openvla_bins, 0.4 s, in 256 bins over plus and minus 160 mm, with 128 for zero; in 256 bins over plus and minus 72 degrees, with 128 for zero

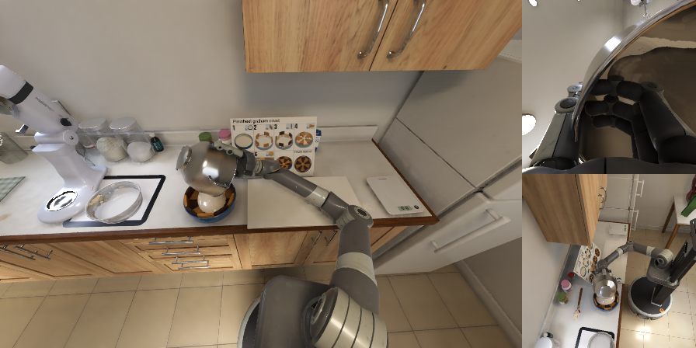R -176 -65 646, -80 -16 -57, -51 69 51, 3, tips 0 -48 188, 30 -18 136, 0 -22 134, -30 -15 139. Base. Head 11 47. Camera 694, 0 -68 -73

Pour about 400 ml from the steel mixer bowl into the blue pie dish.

127 129 129 128 129 128 0 128 128 128 128 128 128 128 128 128 128 128 128 128 128 128 128 128
